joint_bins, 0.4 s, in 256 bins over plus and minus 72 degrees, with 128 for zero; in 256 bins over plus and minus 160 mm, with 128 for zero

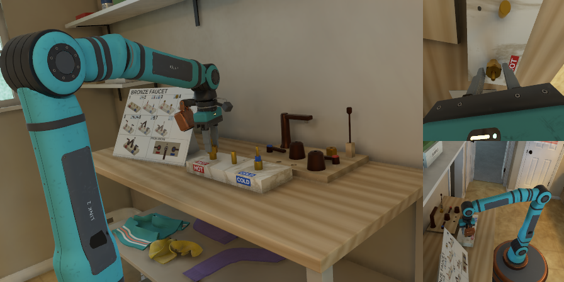R joints -24 -7 111 0 76 -93, 539 207 83, 1 0 -100, -89 -45 -1, 39. Base. Camera -113 -763 382, 54 81 -23, 81 -58 -11

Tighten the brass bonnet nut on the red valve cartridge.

128 128 128 128 128 79 43 128 128 128
